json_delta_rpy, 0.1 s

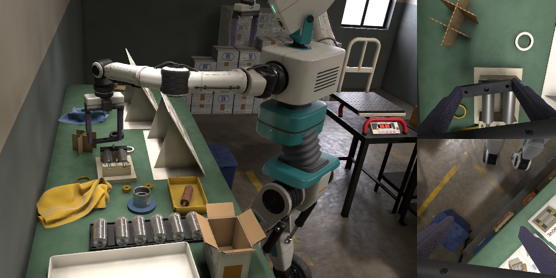R 421 -133 397, 0 0 -100, 0 100 0, 128. L 463 575 110, 1 0 -100, -36 -93 0, 96. Base. Camera -660 1343 769, 58 -70 -43, -74 -67 9

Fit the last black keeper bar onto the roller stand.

{"left": {"position": {"x": -19.9, "y": 6.2, "z": 2.3}, "rotation": {"roll": 0.1, "pitch": -0.2, "yaw": -1.7}, "grip": 0.67}}
